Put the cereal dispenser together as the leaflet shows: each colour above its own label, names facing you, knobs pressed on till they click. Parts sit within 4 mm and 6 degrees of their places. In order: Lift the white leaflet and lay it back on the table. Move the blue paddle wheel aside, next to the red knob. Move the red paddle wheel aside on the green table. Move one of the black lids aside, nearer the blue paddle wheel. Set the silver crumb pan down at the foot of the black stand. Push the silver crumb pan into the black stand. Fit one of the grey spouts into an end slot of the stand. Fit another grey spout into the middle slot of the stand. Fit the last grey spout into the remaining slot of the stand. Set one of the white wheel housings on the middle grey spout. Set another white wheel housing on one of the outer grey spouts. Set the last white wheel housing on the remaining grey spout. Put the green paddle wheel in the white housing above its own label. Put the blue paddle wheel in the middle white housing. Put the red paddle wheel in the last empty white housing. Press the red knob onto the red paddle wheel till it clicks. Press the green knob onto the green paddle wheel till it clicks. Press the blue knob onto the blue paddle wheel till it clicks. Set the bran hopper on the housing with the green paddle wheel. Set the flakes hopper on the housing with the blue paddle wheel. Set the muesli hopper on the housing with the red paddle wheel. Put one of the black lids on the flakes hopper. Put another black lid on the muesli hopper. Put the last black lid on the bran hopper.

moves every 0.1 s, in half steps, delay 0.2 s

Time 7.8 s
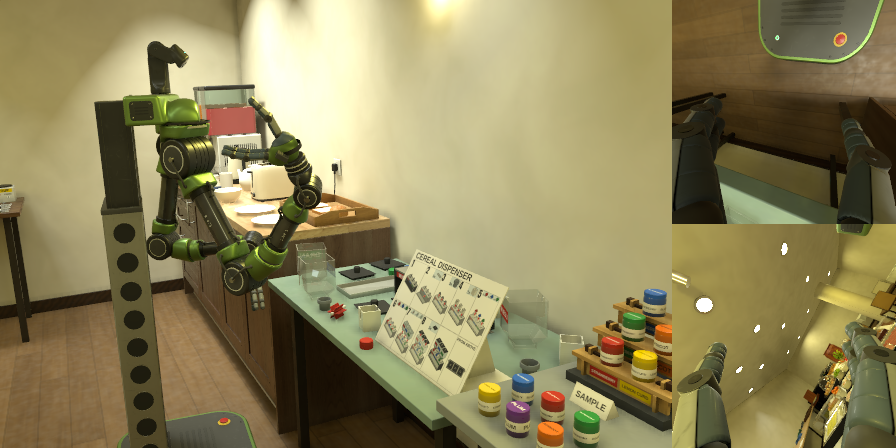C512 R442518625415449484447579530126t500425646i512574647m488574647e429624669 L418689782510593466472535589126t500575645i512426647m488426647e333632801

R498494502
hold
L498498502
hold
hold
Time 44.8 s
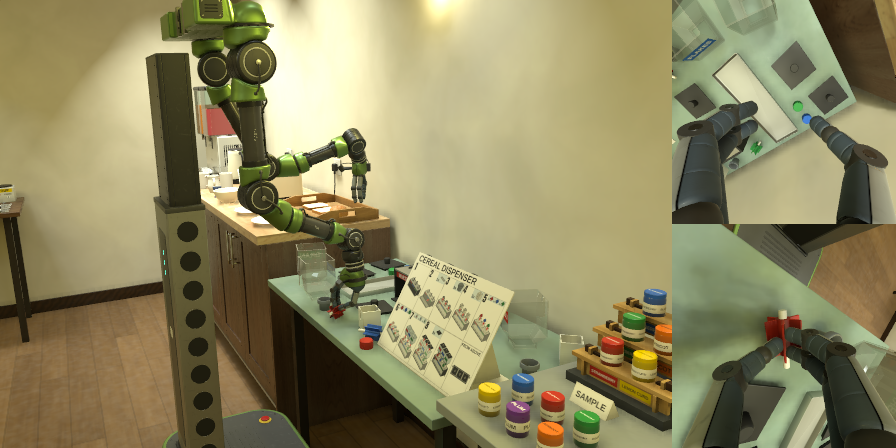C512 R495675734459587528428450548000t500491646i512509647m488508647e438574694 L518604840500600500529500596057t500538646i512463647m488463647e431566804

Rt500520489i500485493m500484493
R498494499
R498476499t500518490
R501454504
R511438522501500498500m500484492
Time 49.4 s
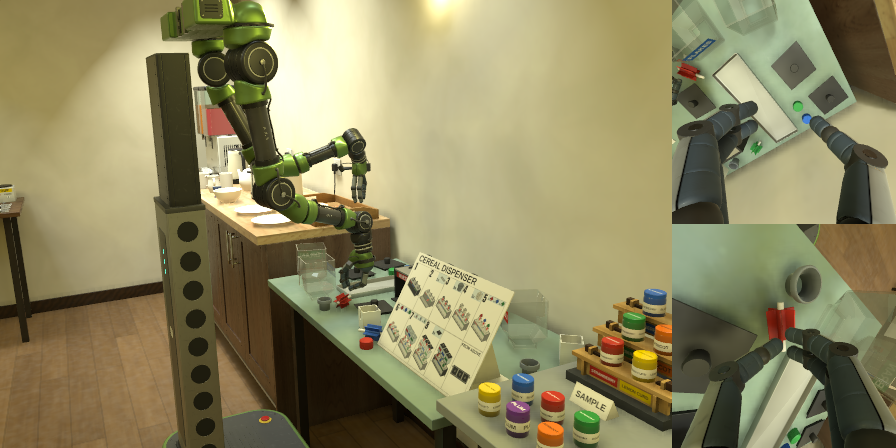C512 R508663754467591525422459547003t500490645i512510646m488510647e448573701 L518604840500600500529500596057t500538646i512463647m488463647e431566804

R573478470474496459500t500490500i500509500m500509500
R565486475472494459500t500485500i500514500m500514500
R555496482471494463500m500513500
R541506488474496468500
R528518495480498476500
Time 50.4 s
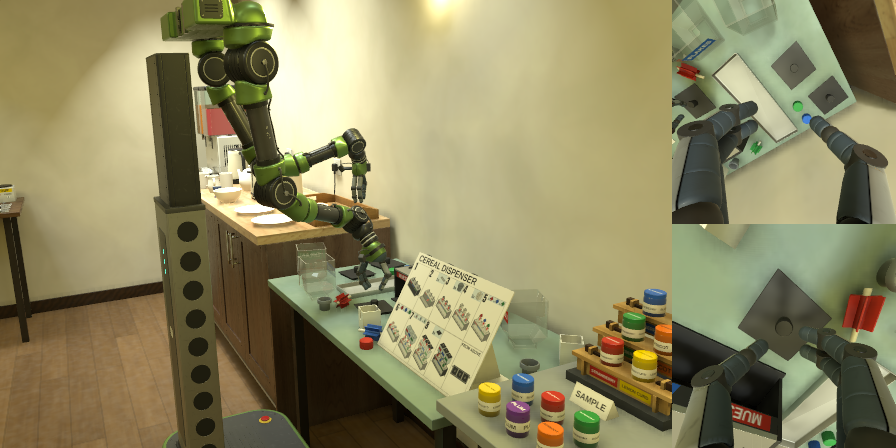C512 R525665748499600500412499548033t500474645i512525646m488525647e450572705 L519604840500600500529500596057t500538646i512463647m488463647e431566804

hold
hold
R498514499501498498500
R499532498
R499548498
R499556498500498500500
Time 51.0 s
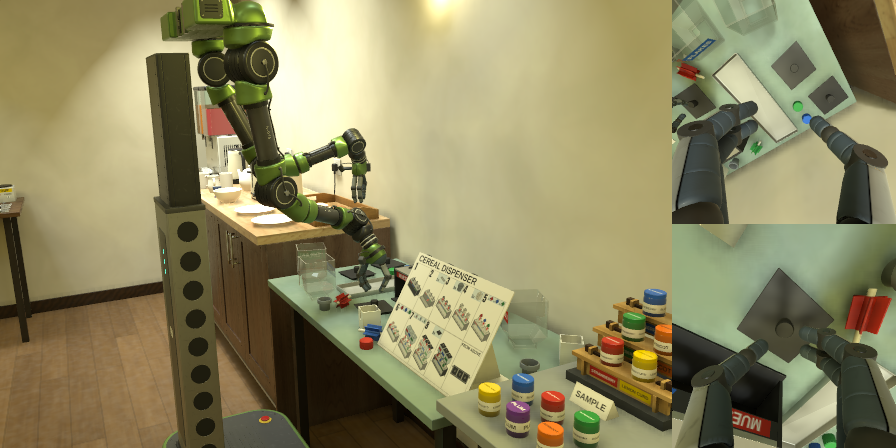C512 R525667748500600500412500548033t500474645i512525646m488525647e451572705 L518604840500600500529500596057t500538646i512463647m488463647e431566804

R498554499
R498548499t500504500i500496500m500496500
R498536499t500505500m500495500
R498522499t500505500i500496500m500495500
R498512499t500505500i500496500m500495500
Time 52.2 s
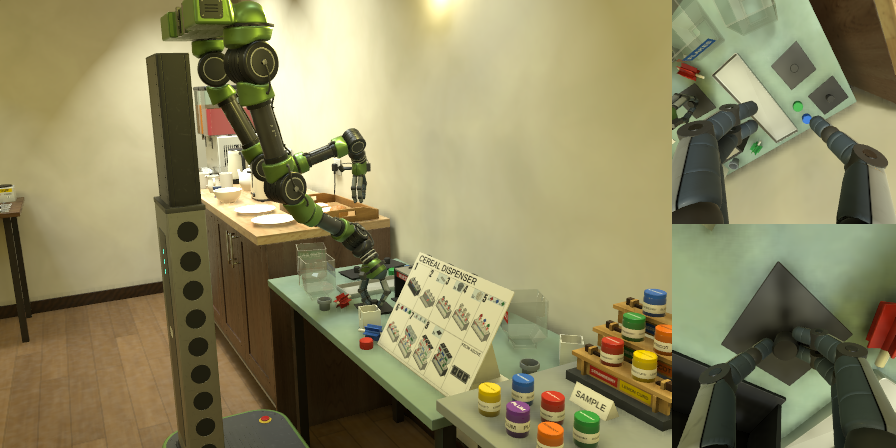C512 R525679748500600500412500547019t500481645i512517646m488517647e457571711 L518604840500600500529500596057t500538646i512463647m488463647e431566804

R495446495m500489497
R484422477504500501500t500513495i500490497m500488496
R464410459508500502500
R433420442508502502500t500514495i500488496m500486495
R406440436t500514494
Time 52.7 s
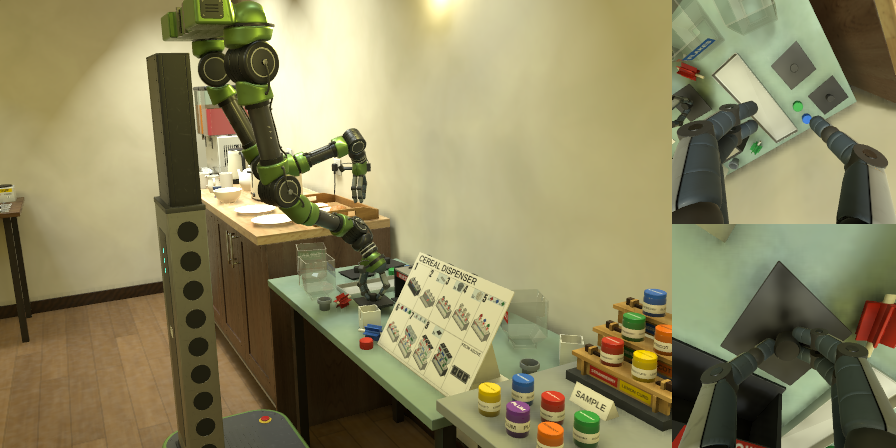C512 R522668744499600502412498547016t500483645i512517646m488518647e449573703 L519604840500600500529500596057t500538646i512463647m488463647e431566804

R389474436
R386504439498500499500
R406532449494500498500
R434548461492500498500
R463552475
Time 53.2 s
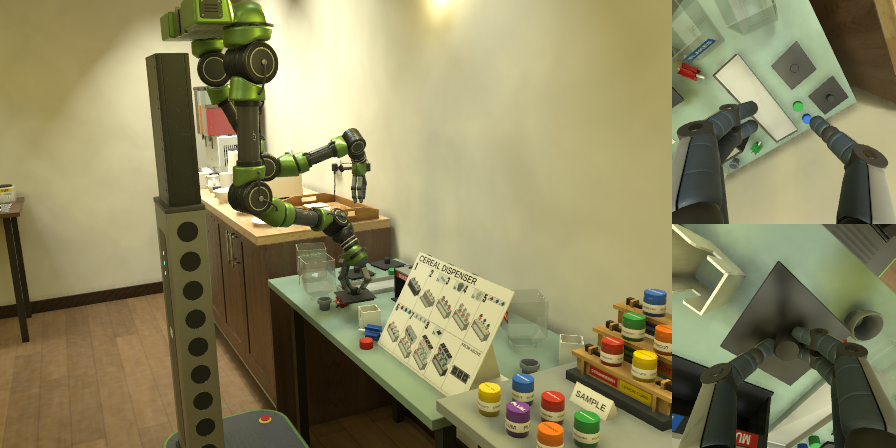C512 R505664734499600503412498548016t500484645i512517646m488517647e431573687 L518604840500600500529500596057t500538646i512463647m488463647e431566804

R483548487
R491532495
hold
R496506499
hold
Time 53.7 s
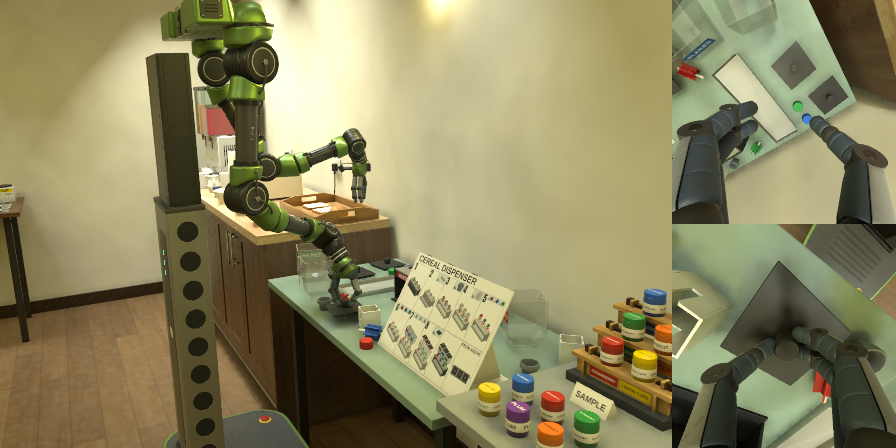C512 R500672731500600500412500548016t500484645i512517646m488517647e431573687 L519604840500600500529500596057t500538646i512463647m488463647e431566804

hold
hold
R501512498501500502500
R501526498505500504500
R501534498
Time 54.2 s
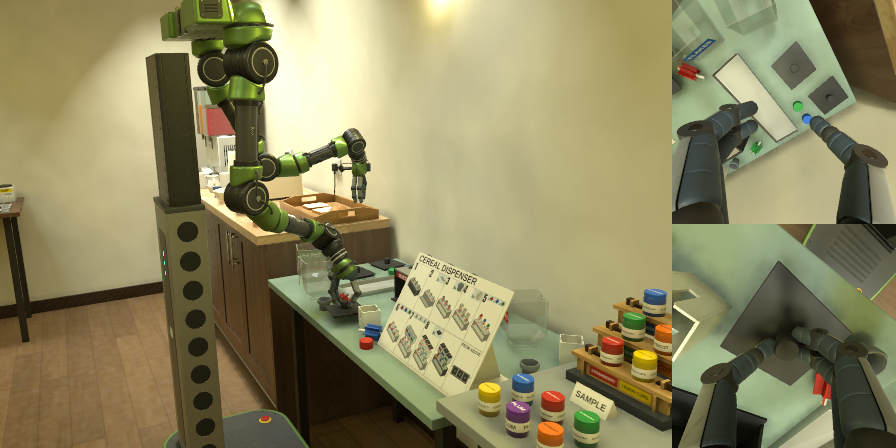C512 R500673731500600500412500548016t500484645i512517646m488517647e431573687 L518604840500600500529500596057t500538646i512463647m488463647e431566804

R501530498
R501520498502500501500
hold
hold
hold
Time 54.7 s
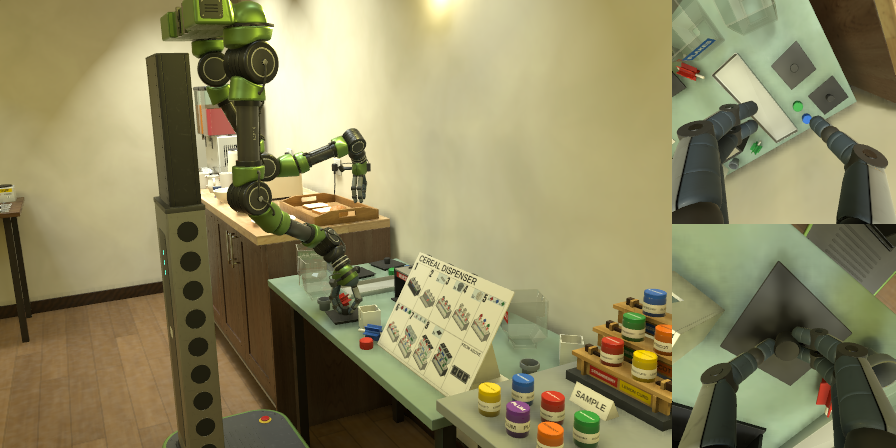C512 R500678730498600502412497548016t500484645i512517646m488517647e433573689 L519604840500600500529500596057t500538646i512463647m488463647e431566804

hold
Rt500510496i500491496m500489496
Rt500503499i500497499m500496499
Rt500499500i500501500m500501500
Rt500498500i500502500m500502500
Rt500498500i500503500m500503500
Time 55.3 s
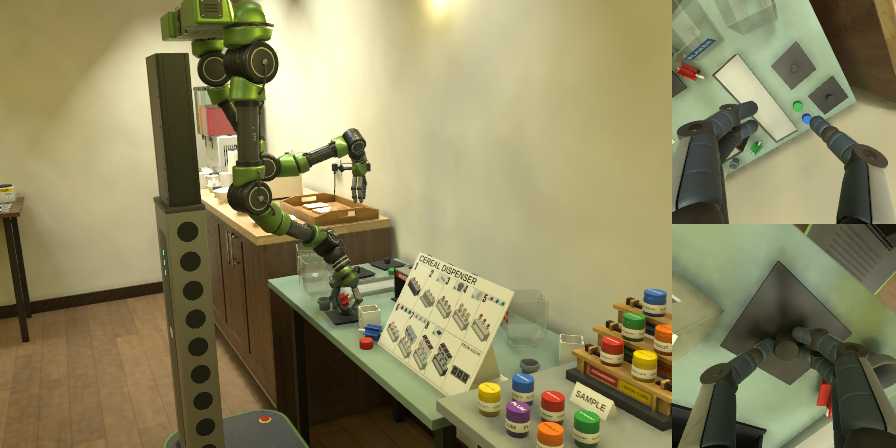C512 R500678730498600503412497548018t500482645i512518646m488518647e433573689 L518604840500600500529500596057t500538646i512463647m488463647e431566804

Rt500498500
Ri500502500m500502500
Ri500501500
R498496499t500499500
R498476499t500498500
R498456499500502500500
R498438493500512500500
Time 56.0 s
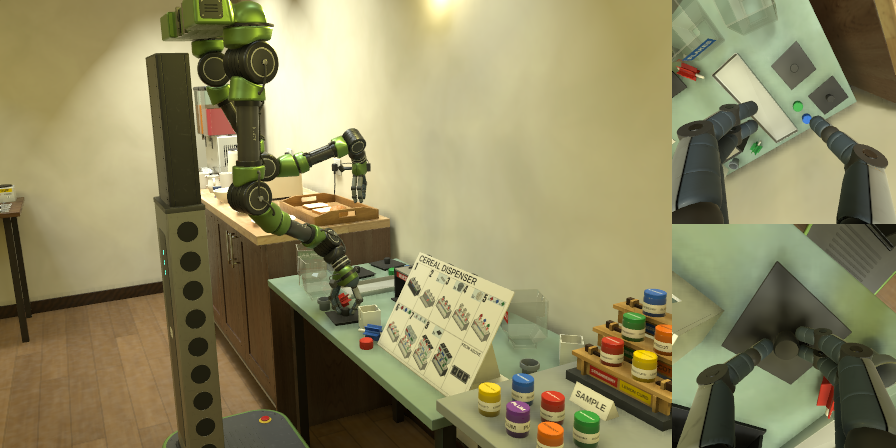C512 R500678730498600503412497548025t500479645i512521646m488521647e433573689 L518604840500600500529500596057t500538646i512463647m488463647e431566804

R497434487500524500500
R496440476500534500500
R496446470500540500500
R496452463498542499500
R494456461498544499500t500503500i500497500m500496499
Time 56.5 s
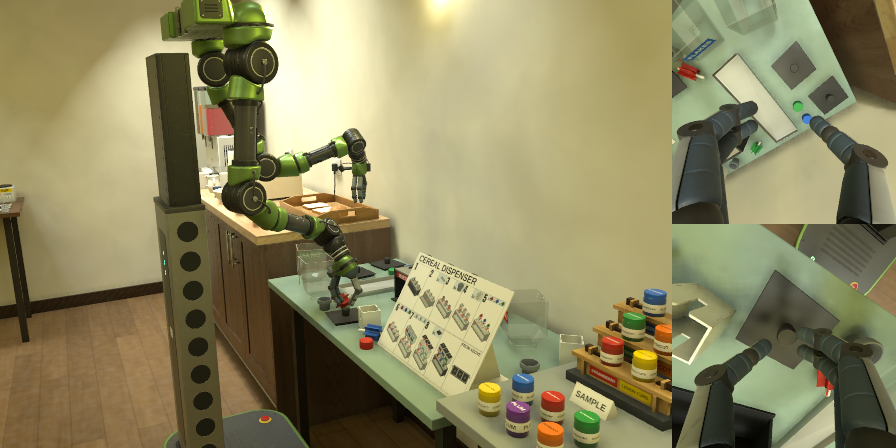C512 R500667728499600503419497558026t500478645i512521646m488522647e428572685 L518604840500600500529500596057t500538646i512463647m488463647e431566804

R495458459498544499500t500502500i500499500m500497499
R495460459498544499500t500507498i500495499m500493498
R496464462498538499500t500501500i500499500m500499500
R496472470498532499500t500506498i500495499m500495499
R497480481t500499501i500500501m500501501
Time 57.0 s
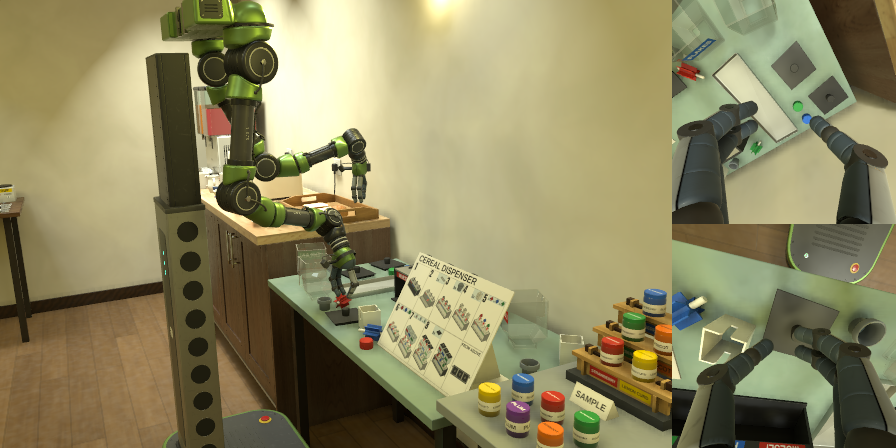C512 R500659721500600502438498579018t500482644i512518646m488517646e425572684 L518604840500600500529500596057t500538646i512463647m488463647e431566804

Rt500503499i500497499m500497499
Rt500497502i500501501m500502501
Rt500498501
Ri500502501
hold
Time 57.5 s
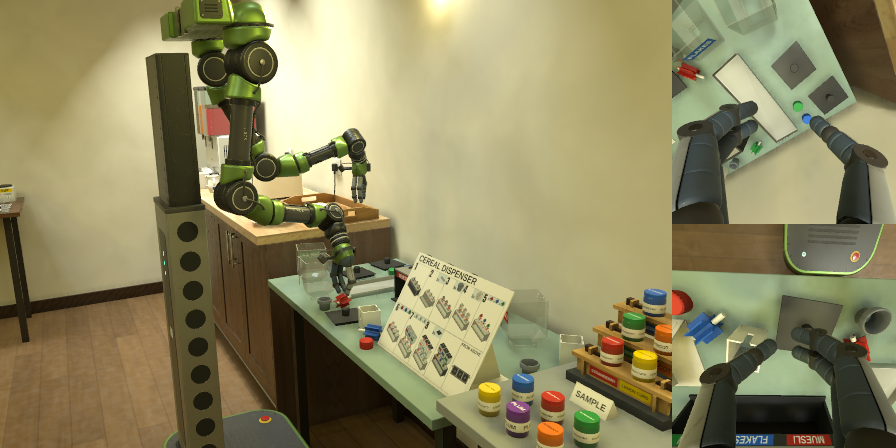C512 R499656718500600502448499585018t500482645i512517647m488517646e424572684 L518604840500600500529500596057t500538646i512463647m488463647e431566804

hold
B502499506
B505498517
B509497531
R500500500 B513496544
B516495555
B519494564
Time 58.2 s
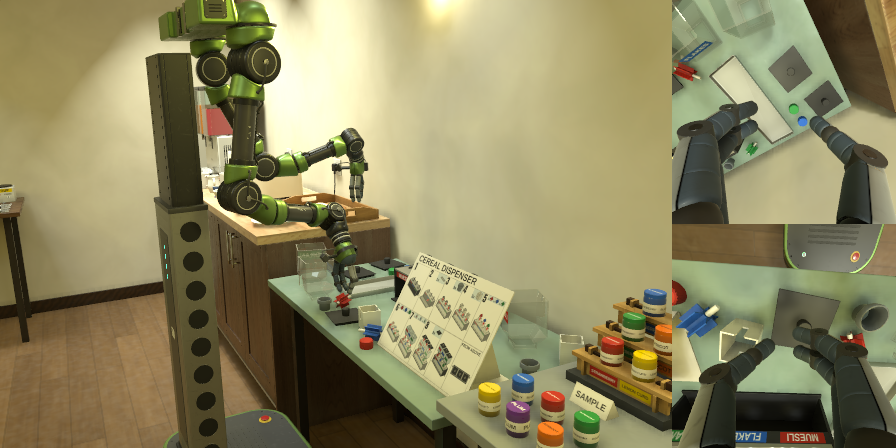C512 R503656724500600502443499582019t500481645i512518647m488517647e432572686 L514603847500600500523500597057t500538646i512463647m488463647e429566807

B521493571
B523493576
B523493580
B523493581
B523493580
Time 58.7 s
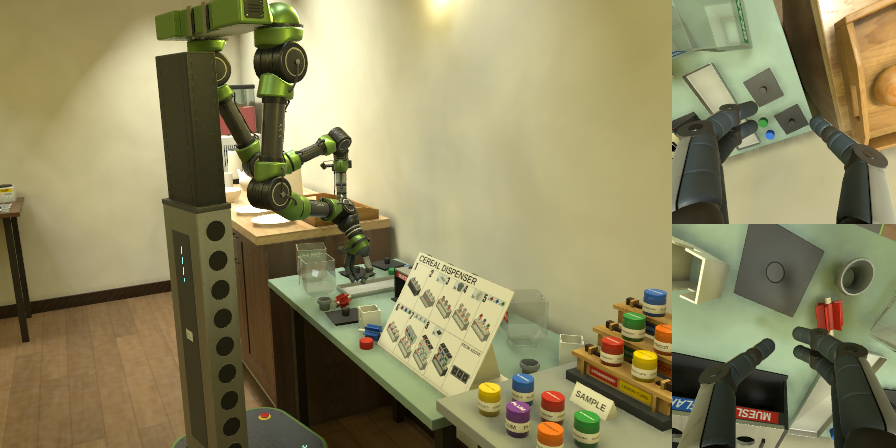C512 R514656751499600502424499566019t500481645i512518647m488517647e454572698 L496604874500600500499500600057t500538646i512463647m488463647e421566814

B523493576
B521494571
B518495563
B515495554
B512496543
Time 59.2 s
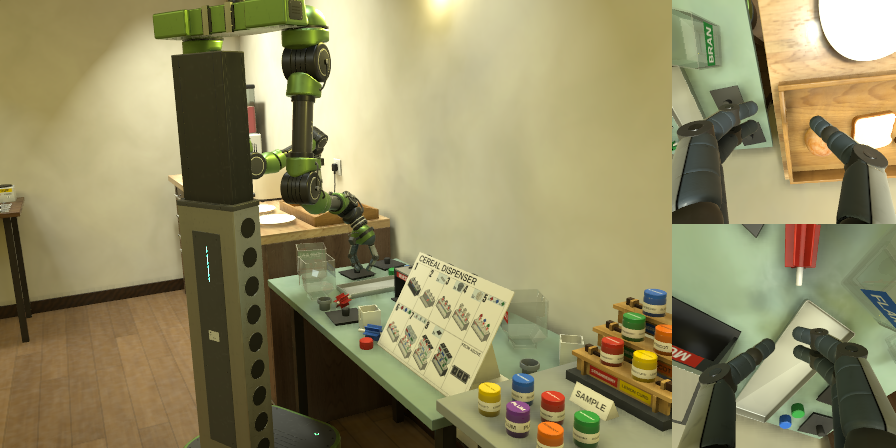C512 R517656784499600501410499543019t500481645i512518647m488517647e474572716 L467604897500600500472500596057t500538646i512463647m488463647e412566820

B509497531
B505498517
hold
hold
hold
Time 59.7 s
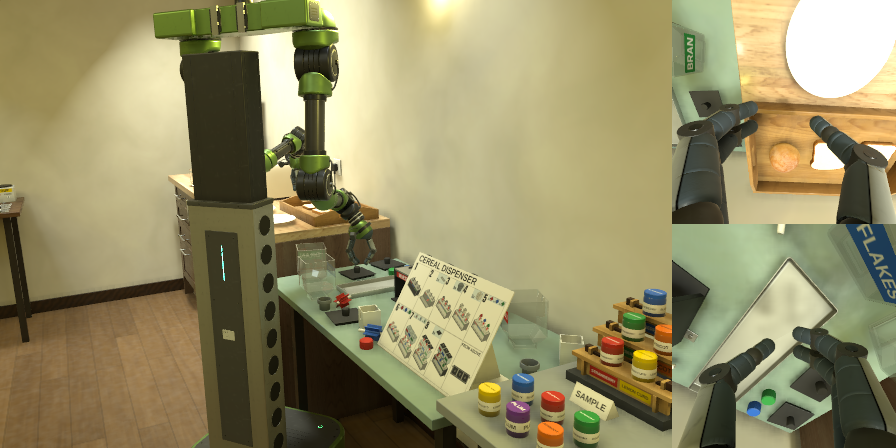C512 R516656799499600501405499532019t500481645i512518647m488517647e480572724 L452604905500600500461500592057t500538646i512463647m488463647e408566821

hold
hold
hold
R513500498500510500500
R528502498499520498500
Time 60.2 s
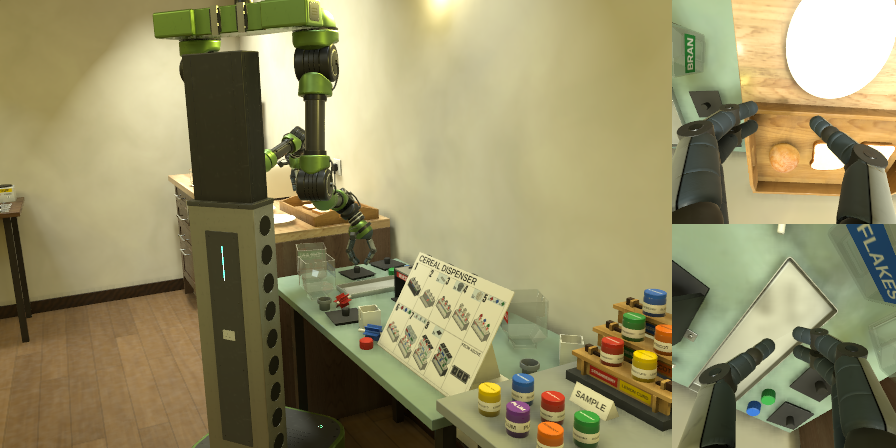C512 R516656798499600501405499532019t500481645i512518647m488517647e480572724 L452604904500600500461500592057t500538646i512463647m488463647e408566821

R545504495499532498500
R558506496499542498500
R567508495499546498500
R571508497499550498500
R570510496498550497500
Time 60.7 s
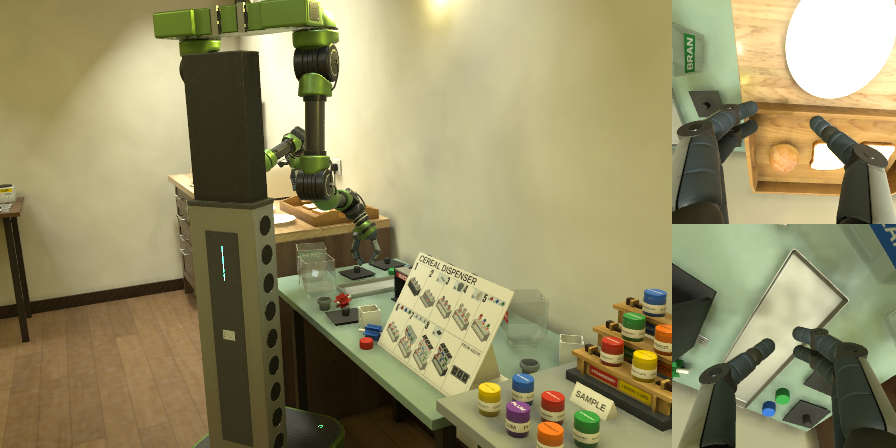C512 R523657798499600501412499547019t500481645i512518647m488517647e480573730 L452604904500600500461500592057t500538646i512463647m488463647e408566821

R570510496498550497500
R569510494499550498500
R566512493499550498500
R563516493502550499500
R556520493502548499500
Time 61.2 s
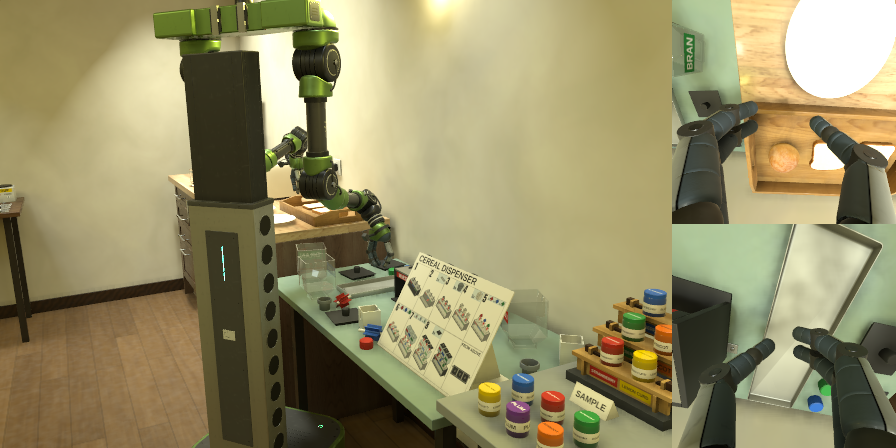C512 R536659798501600500432500573019t500481645i512518647m488517647e484574741 L452604905500600500461500592057t500538646i512463647m488463647e408566821

R544524494502542499500
R533528494500534500500
R519534496500524500500
R511536498
R503528498
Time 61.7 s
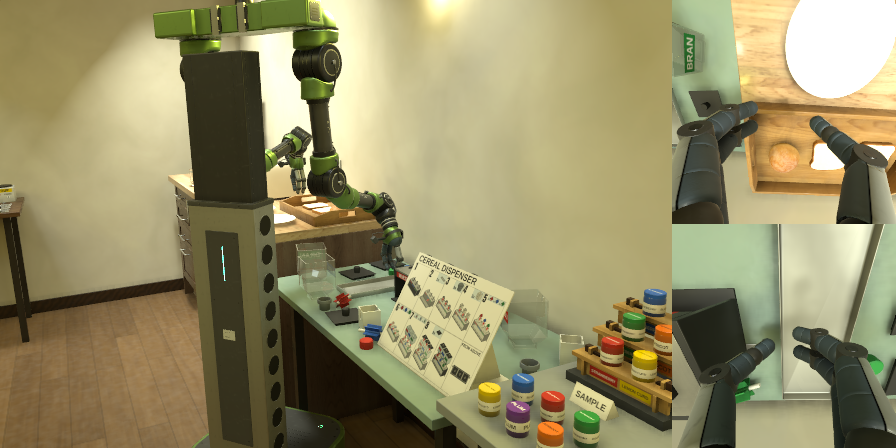C512 R546664797501600500456500590019t500481645i512518647m488517647e490573750 L452604905500600500461500592057t500538646i512463647m488463647e408566821

hold
hold
hold
hold
R492522496
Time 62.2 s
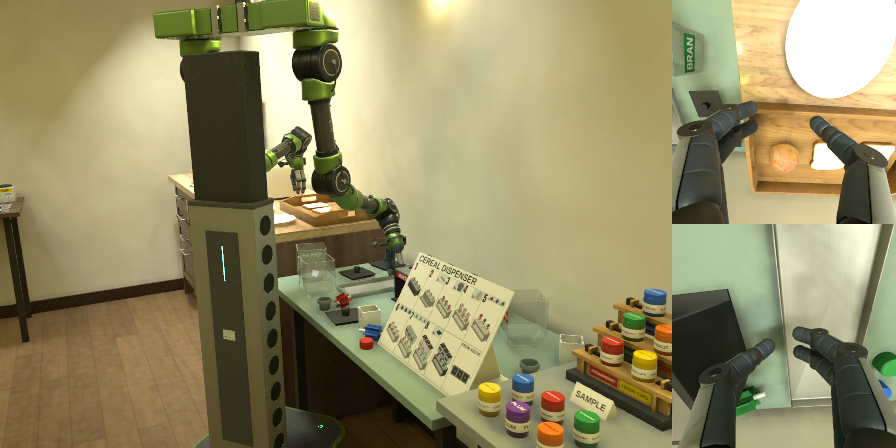C512 R547668796501600500460500591019t500481645i512518647m488517647e492573752 L452604904500600500461500592057t500538646i512463647m488463647e408566821

R486546490
R486564490
R487566492502500499500t500504500i500496500m500496500
R492552496i500495500m500495500
R496534498t500504500i500495500m500495500
Rt500504500i500495500m500495500
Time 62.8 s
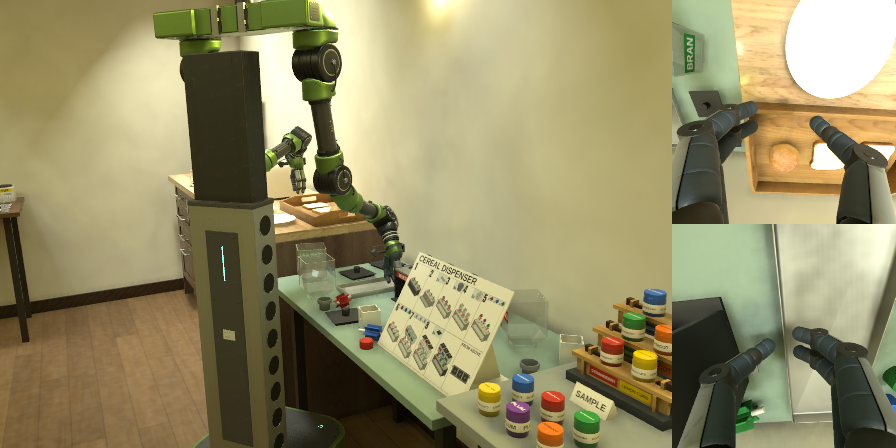C512 R545679795501600501460500591014t500484645i512515647m488515647e494572755 L452604905500600500461500592057t500538646i512463647m488463647e408566821

Rt500504500i500495500m500495500
R499500498t500504500i500495500m500495500
Rt500504500i500494500m500495500
Rt500504500i500494500m500495500
Rt500504500i500499499m500499499
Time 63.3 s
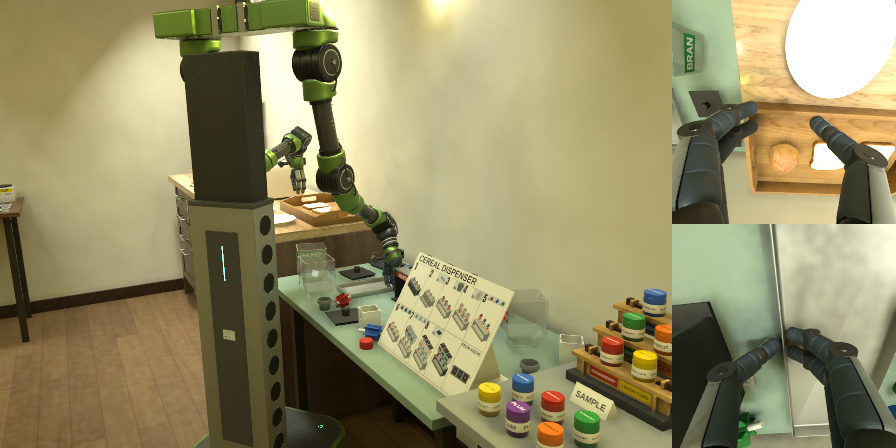C512 R545681795501600501460500591003t500489645i512509647m488509647e495572757 L452604904500600500461500592057t500538646i512463647m488463647e408566821

R499496498t500510495i500492496m500492496
R499476496507500503500t500525484i500479488m500479488
R499450496515500507500t500537470i500468479m500468479
R501422494521500510500t500537469i500466477m500466477
R500404493525500512500t500535471
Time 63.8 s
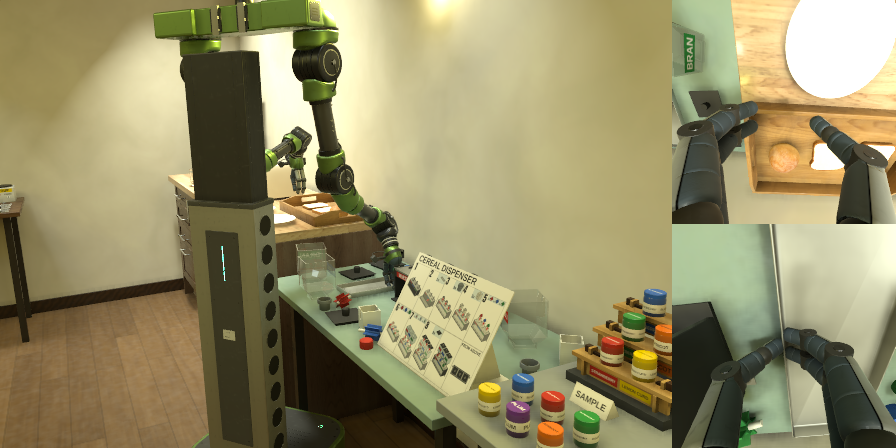C512 R545678795500600503460497591000t500494643i512507646m488507646e493573754 L453604905500600500461500592057t500538646i512463647m488463647e408566821

R502392489525504512500t500534473
R507384483521508512500t500533474i500465476m500465476
R518378473513516515500t500532475i500464475m500464475
R527374457507524517500
R536378439502530518500
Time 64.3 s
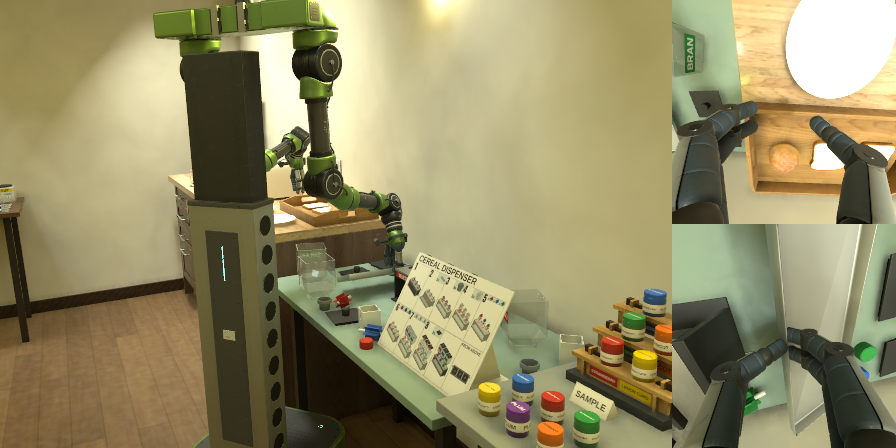C512 R547656793491598518465480592000t500495642i512508647m488508647e484574743 L452604904500600500461500592057t500538646i512463647m488463647e408566821

R540386421501534516500
R545396406505536514500
R544408394506538513500
R544422384508540509500
R542436378509542506500t500532477
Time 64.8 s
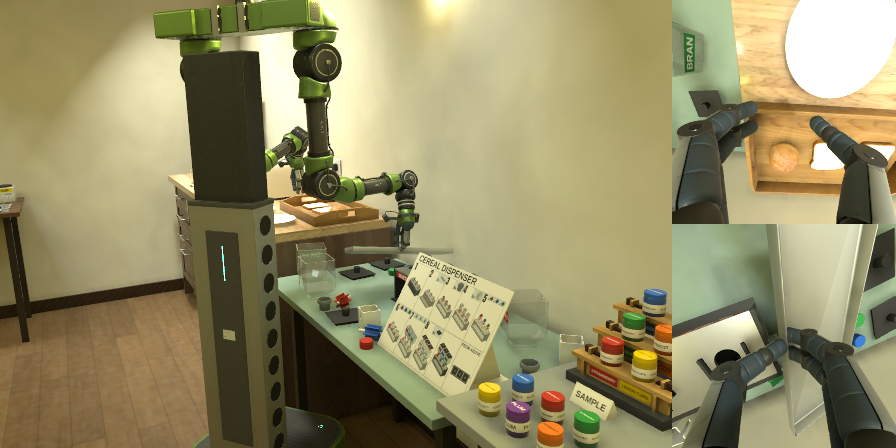C512 R554637779487597522486476596000t500495642i512508647m488508647e483574742 L453604905500600500461500592057t500538646i512463647m488463647e408566821

R537452375509544503500
R533464375510546500500
R521474379508548497500
R511482386508550494500
R497486393504550492500
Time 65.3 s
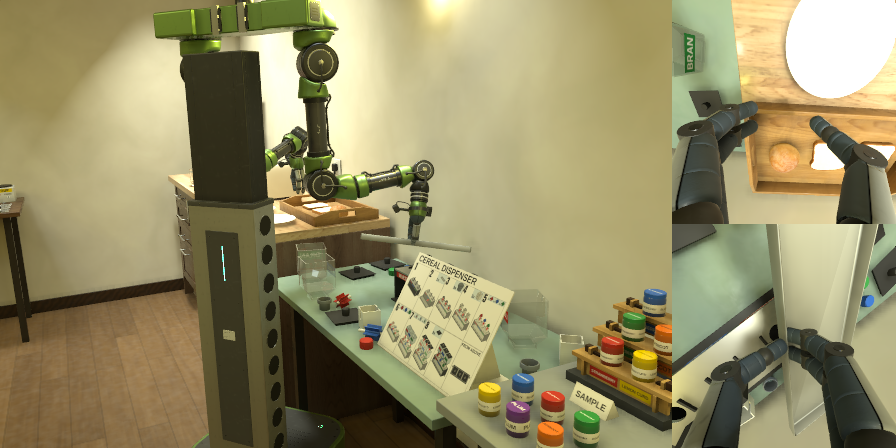C512 R561628757492594532515470594000t500495642i512508647m488508647e483574743 L453604904500600500461500592057t500538646i512463647m488463647e408566821

R485490401502550492500t500531477i500463474m500463474
R473490412500550493500
R465492417497550492500
R456494426495550493500
R452494431495550493500
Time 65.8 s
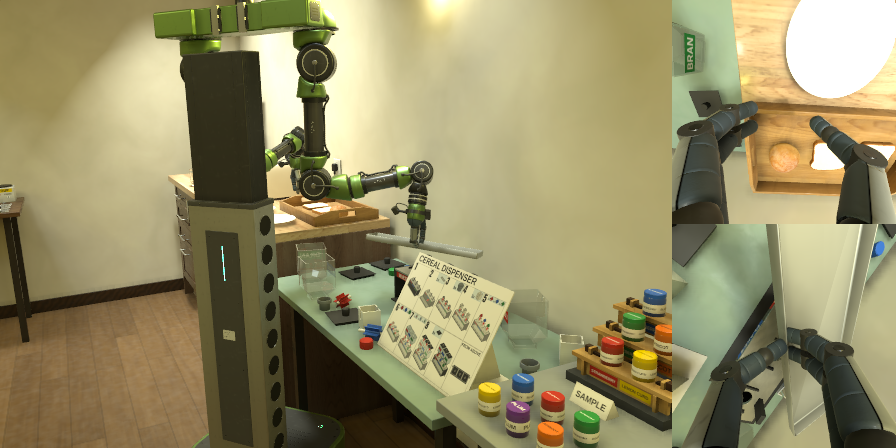C512 R560626738507594533543467584000t500495642i512508647m488508647e477573744 L453604904500600500461500592057t500538646i512463647m488463647e408566821

R448496439494550495500
R447498444495550496500
R444504451493550497500
R445510455493550500500t500531478m500463473
R447514461493550500500
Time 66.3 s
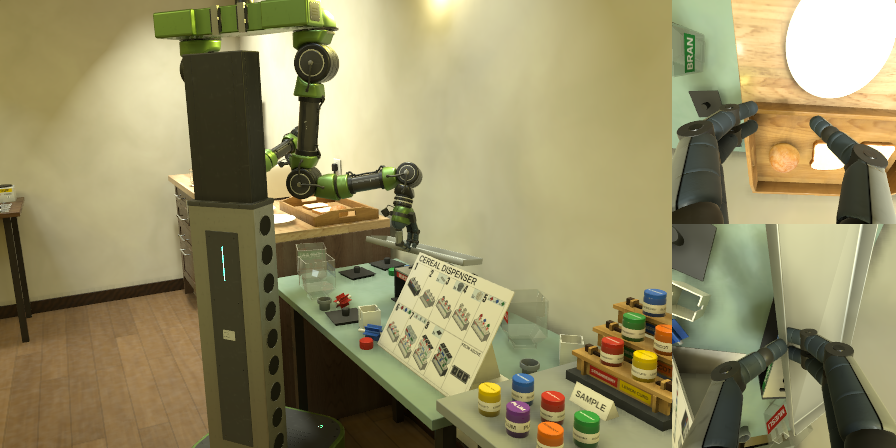C512 R550626725521595524570468564000t500495642i512508647m488508647e469572747 L453604904500600500461500592057t500538646i512463647m488463647e408566821

R450518466492548503500
R457518473494542502500
R466516479497534502500
R479510488497522499500t500530479i500463473
hold
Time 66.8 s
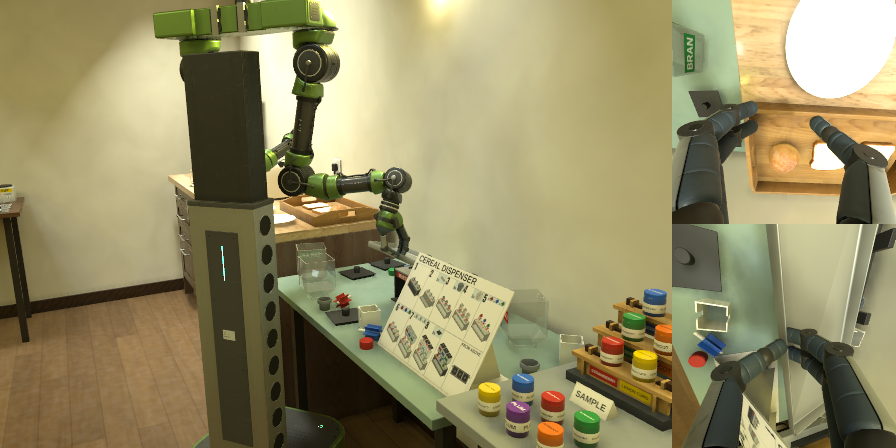C512 R542630720524596513585472545000t500495642i512508647m488508647e463571751 L452604904500600500461500592057t500538646i512463647m488463647e408566821

hold
hold
hold
R487518499498500504500
R476540497496500508500
R464568493493500515500
